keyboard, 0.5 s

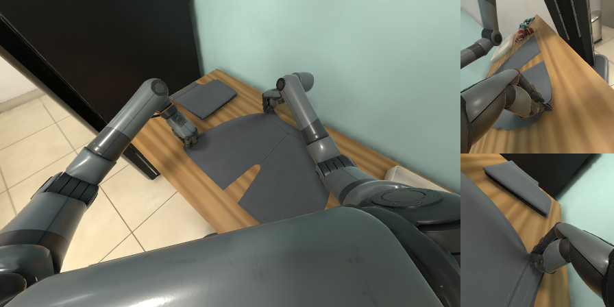R 186 542 599, 0 100 0, -62 0 78, 0, tips 16 35 124, 24 51 125, 6 52 126, -13 48 121. L -173 517 366, 0 100 0, -85 0 52, 0, tips 16 -37 124, 24 -50 125, 6 -51 125, -13 -48 121. Base. Head -12 58. Camera 1388, 0 85 53, 100 0 0

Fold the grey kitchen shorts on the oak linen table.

R> d5 r20 s4 x1 L> d9 r36 s8
